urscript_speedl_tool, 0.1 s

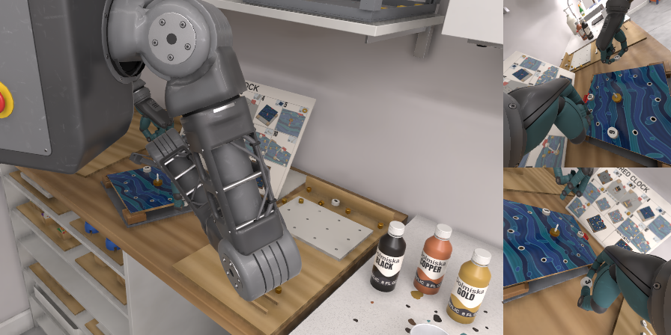R -127 575 920, 0 100 0, 33 0 95, 9, tips 18 28 107, 18 60 108, 6 45 63, -10 43 56. L -235 519 1126, 0 100 0, -94 0 34, 0, tips 21 -44 80, 18 -45 124, 7 -44 74, -10 -40 66. Base. Camera 1522, 3 45 89, 100 -6 0

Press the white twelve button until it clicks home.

speedl(in_tool([0.134, 0.075, -0.005, 0.00, 0.00, 0.00]), a=5) # right
rq_move(255) # right
set_thumb([0.000, 0.000, 0.000]) # right
set_index([0.000, 0.000, 0.000]) # right
set_middle([0.000, 0.000, 0.000]) # right
set_ring([0.000, 0.000, 0.000]) # right
speedl(in_tool([0.014, 0.024, 0.009, 0.00, 0.01, -0.08]), a=5) # left
rq_move(255) # left
set_thumb([0.000, 0.000, 0.000]) # left
set_index([0.000, 0.000, 0.000]) # left
set_middle([0.000, 0.000, 0.000]) # left
set_ring([0.000, 0.000, 0.000]) # left
set_base([0.000, 0.000, 0.00])
